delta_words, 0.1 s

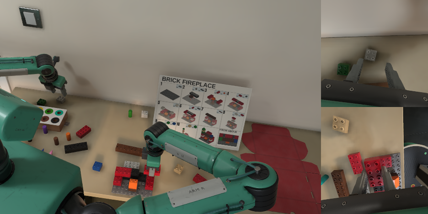R 71 931 632, 1 100 0, -8 0 -100, 30. L -396 933 1042, 9 96 27, 95 0 -30, 50. Base. Camera 1012, 8 68 73, 99 -11 0

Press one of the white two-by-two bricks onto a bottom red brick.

R left 17 down 4 away 1 tipaway 0 close 30 L left 7 down 11 away 19 tipaway 3 cw 2 tipright 1 B500500500
